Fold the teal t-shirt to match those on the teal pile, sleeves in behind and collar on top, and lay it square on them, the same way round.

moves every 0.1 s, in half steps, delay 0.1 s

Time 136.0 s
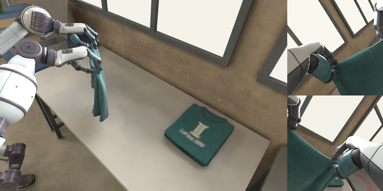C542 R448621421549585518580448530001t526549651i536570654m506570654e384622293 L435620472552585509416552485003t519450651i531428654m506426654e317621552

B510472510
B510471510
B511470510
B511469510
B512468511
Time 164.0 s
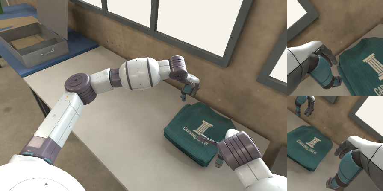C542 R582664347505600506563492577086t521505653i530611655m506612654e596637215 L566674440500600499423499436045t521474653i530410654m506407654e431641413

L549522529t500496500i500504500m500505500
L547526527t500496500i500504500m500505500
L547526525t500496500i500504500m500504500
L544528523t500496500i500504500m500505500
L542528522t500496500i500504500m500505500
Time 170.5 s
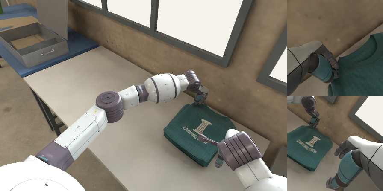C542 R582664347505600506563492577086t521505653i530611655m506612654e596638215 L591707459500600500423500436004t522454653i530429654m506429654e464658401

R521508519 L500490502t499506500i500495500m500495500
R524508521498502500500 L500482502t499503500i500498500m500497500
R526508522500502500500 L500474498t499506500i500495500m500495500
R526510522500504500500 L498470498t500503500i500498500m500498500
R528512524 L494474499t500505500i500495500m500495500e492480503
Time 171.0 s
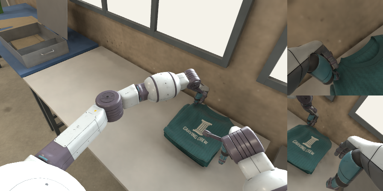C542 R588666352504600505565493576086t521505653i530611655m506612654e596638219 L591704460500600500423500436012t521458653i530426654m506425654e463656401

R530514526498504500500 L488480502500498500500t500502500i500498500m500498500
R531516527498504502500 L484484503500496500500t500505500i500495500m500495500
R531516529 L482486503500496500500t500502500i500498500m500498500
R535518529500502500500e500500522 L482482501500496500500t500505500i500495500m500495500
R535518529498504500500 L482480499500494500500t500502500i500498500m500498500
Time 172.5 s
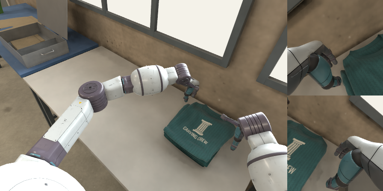C542 R614682375500600500572500569086t521505653i530611655m506612654e595644242 L573693458500600500431500427045t521474653i530409654m505409654e443650410

R534530535500504500500 L462510490500494502500t501505500i500496500m500496500
R532530537502504498500 L464510490t500502500i500499500m500498500
R532530535502504498500 L468512491498496500500t500505500i500496500m500495500
R529532532502504498500 L472512490498494500500t500502500i500499500m500499500
R524534526 L478514491t500505500i500495500m500496500
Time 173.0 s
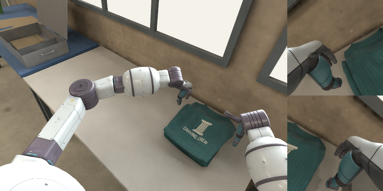C542 R623690385499600500575501567086t521505653i530611655m506612654e594648252 L563696456500600500435501424053t521479653i530405654m505405654e432650414

R519534519500504500500 L487514492500496500500t500502500i500499500m500499500
R514532514 L491518493t500505500i500495500m500495500
R510532511502502498500 L493522493t500501500i500499500m500499500
R507534507 L493524495t500504500i500496500m500496500
R505534505e500508502 L495524497t500506500i500494500m500494500
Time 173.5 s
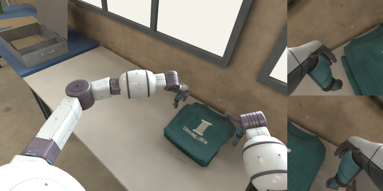C542 R628699390500600500576500565086t521505653i530611655m506612654e592652258 L559700454501600500438501422063t521484653i530400654m505400654e427652415

R503532504 L495524497t500510500i500490500m500490500e494504501
R502530502 L495526497t500500501i500500501m501500500
R500526502 L498520498t500501500i500499500m501500500
R500528502 L500522498t500502500i500498500m500498500
R499518504 L502512500t500507500i500493500m500493500
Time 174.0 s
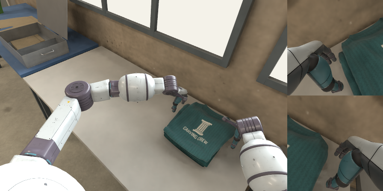C542 R629707391500600500576500564086t521505653i530611655m506612654e592654259 L558707453500600500438500422073t521489653i530395655m506395654e426655415

R497506505 L504504497
R495498505 L503500495i500497500
R493498505 L505498493
R493500505 L507500495
R493500507 L507500495
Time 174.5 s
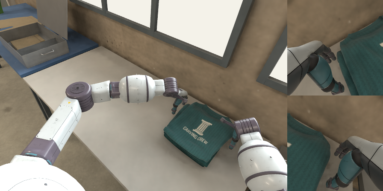C542 R628709392500600500576500564086t521505653i530611655m506612654e592655260 L559708452500600500438500422086t521495653i530389655m506389654e427656415

R493500507 L507500493
R491500508 L509498492
R491500508 L509500492
R491500509 L509500491
R491500509 L509500491
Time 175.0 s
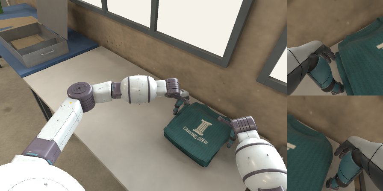C542 R626709394500600500576500565086t521505653i530611655m506612654e591655261 L561708450500600500438500422087t521496653i530388655m506389654e429656415

R491500509 L509500492
R491500508 L507500493
R491500508 L507500493
R491500509 L507500493
R491500509 L507500493
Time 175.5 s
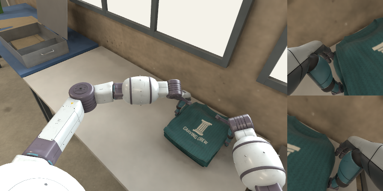C542 R623709396500600500576500564086t521505653i530611655m506612654e590655264 L563708448500600500438500422087t521496653i530388655m506389654e430656414

R493500507 L507500495e508492499
R495500505 L507500495
R495500505 L507500495
R495500505 L505502495
hold
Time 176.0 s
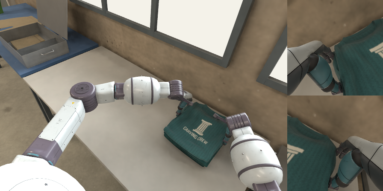C542 R622709398500600500576500564087t521505653i530612655m506612654e590655265 L565708447500600500438500422087t521496653i530388655m506389654e432655414

hold
hold
R509500492 L493500505
R518498483 L482500513t501500500
R521496478 L479498518
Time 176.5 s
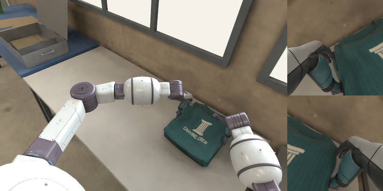C542 R622709398500600500576500565087t521505653i530612655m506612654e590655265 L564708447500600500438501422087t521496653i529388655m506389654e432655414

R517494481t500499500 L480494517m500499500
R514486486 L484486515
R510478486i500501500m500501500 L485480510t500501500i500499500
R506466485 L487468506
R503456483t500499500 L486458502m500499500e490476502
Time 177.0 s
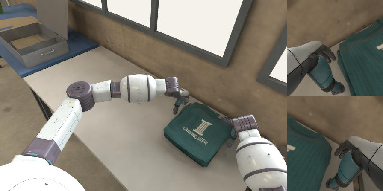C542 R626706393500600500576500565088t521504653i530612655m506612654e591654261 L560706451501600500437500422087t522496653i530388655m506388654e427655415

R500450486i500501500 L488452500t500501500
R496452486t500498500i500502500m500502500 L488452498t500502500i500498500m500498500
R492458487 L487456496500502502500
R490458487500498500500i500502500 L487458494
R488458486500496500500t500498500i500502500m500502500 L486458490500504500500t500502500i500498500m500498500
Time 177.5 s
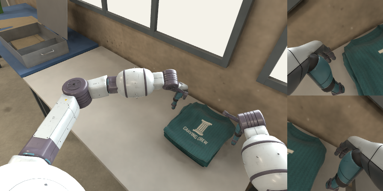C542 R625695389500600500576499564091t521502653i530614655m506614654e592649257 L556694450500600500437500422091t521498653i530386655m506386654e424649415

R485458482500496500500 L484458488t500502500e482480501
R481458481500496500500t500497500i500503500m500503500 L482458487500504498500t500503500i500497500m500497500e478480502
R480456479i500502500 L481456485i500499500e480482501
R480456477500496500500t500497500i500503500m500504500 L479458483500502500500t500503500i500497500m500497500e480484501
R478458477m500502500 L479458481500504500500i500498500e476478500
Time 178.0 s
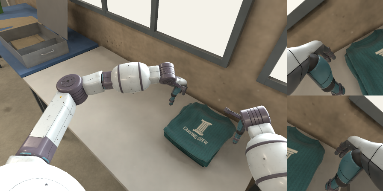C542 R621683385501600501574499567098t521499653i530617655m506617654e593644252 L552683447501600501435501424097t521501653i530383655m506383654e419645416

R477460473500496500500t500497500i500503500m500503500 L477458481500504500500t500503500i500496500m500497500e474484500
R476454474 L476454477502504500500i500498500e476482500
R473462470500496500500t501497500i500503500m500503500 L474462474t500503500i500497500m500496500
R473462470 L474462474500502500500i500499500m500498500
R471462470500496500500t500497500i500503500m500503500 L474462474500504500500t500503500i500497500m500497500
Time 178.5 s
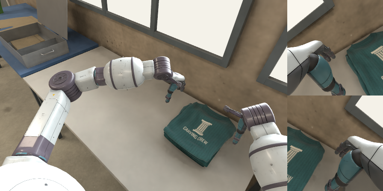C542 R615672378502600502572497569106t521495653i530621655m506620655e594640245 L545672442502600502433503426105t521505653i530379655m506380654e413640416

R469466469500496500500t500499500i500501500 L471464472500504500500i500499500
R470466466t500498500i500502500m500503500 L469464473t500503500i500497500m500497500
R468468467500498500500 L471466470500504500500t500501500i500499500e473486498
R468470467500496500500t500497500i500503500m500503500 L473470468t500502500i500497500m500497500e475486498
R468474467t500499500i500501500 L471472470500502500500e475488498
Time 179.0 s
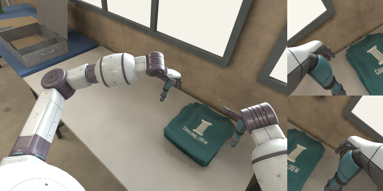C542 R607663369503600503570496571113t521491653i530625655m506624655e595636236 L538662434502600503430504428113t521509653i530375655m506376654e405637416

R469476469500498500500t500498500i500502500m500503500 L473474470500502500500t500503499i500498499m500497500e477490498
R471478470500498500500 L473474472500504500500t500501500e475492498
R471478470t500498499i500502499m500502500 L473478472t500502499i500498499m500498500e477492498
R471478472500498500500i500501500 L475478472t501500500i500499500m500500501e477492498
R473484472498496500500t500498500i500502500m500502500 L476484474498502500500t500502500i500498500m500498500e483490497
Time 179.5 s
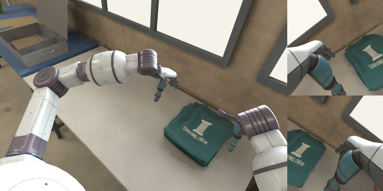C542 R599656361503600504569495573118t521489653i530627654m506628655e595633229 L530655426503600504429505430118t521511653i530373654m506372654e398634415

R476484474t500500501i500500501m500499500 L478482477t500500501i500501501m500501500
R478488477500498500500t500498500i500501500m500502500 L480486477500502500500t500502500i500499500m500498500
R481490481 L483488480m500498500
R488494488 L490492487
hold
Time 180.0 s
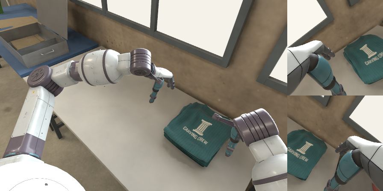C542 R592652354504600504567494574119t521487652i530629654m506630655e595632224 L524651420504600504428505431119t521513652i530371654m506371655e393633414

hold
hold
R500500500
hold
R500498498
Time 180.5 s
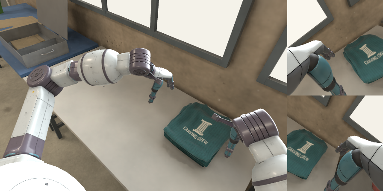C542 R591652354504600504567495574119t521486652i530630653m506630655e595632224 L524651419504600503428505431119t521514652i530371654m506370655e393633414

hold
hold
hold
hold
hold
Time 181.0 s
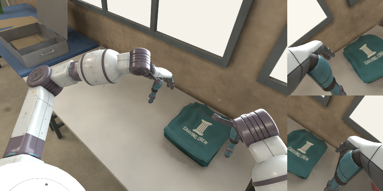C542 R591652354504600504567495574119t521486652i530630653m506630655e595632223 L524651419504600503428505431119t521513652i530371654m506370655e393633414

hold
hold
hold
